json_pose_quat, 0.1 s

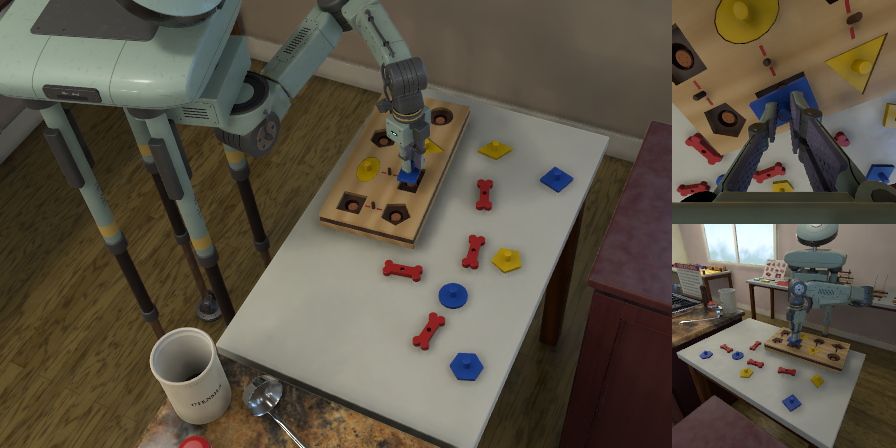R 586 8 104, 0 0 -100, 56 83 0, 13. Base. Camera 850 -1255 1501, -22 59 -78, 97 22 -10
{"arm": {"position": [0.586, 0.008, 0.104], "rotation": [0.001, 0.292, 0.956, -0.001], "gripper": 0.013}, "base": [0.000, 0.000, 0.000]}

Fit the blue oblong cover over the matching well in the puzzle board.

{"arm": {"position": [0.586, 0.008, 0.095], "rotation": [0.001, 0.300, 0.954, -0.001], "gripper": 0.008}}
